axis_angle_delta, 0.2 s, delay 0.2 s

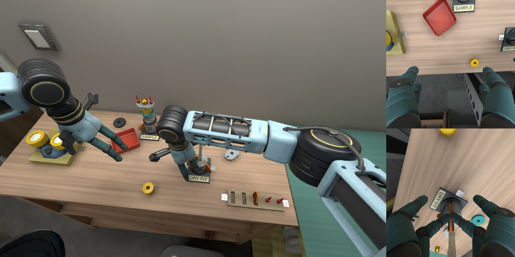R 397 81 936, 6 -9 -99, 83 56 0, 81, tips 18 -49 131, 19 49 131, -19 8 128, -19 -7 128. L 340 311 1059, 0 0 -100, 0 -100 0, 112, tips 19 66 131, 19 -66 131, -19 -66 131, -19 66 131. Base. Camera 127 14 1482, 60 9 -79, 15 -99 0

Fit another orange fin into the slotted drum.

right position: 0.0 0.0 0.7; rotation: 0.92 0.39 0.04 0.1; gripper: 8.1; thumb: 0.0 0.0 0.0; index: 0.0 -0.1 0.0; middle: 0.0 -1.6 -0.8; ring: 0.0 1.5 -0.8
left position: 0.0 0.0 0.0; rotation: 0.76 -0.65 -0.04 0.1
base: 0.0 0.0 0.0
